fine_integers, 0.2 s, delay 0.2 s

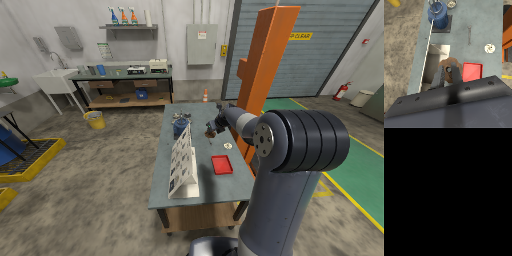R 610 95 1117, 49 29 -82, 51 -86 0, 19. Base. Camera 27 160 1580, 79 6 -61, 8 -100 0
61023,9515,111688,-27516,-7453,-8664,1876,0,0,0

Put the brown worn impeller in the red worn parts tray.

61057,9471,111668,-27514,-7451,-8663,31,3357,-4279,987
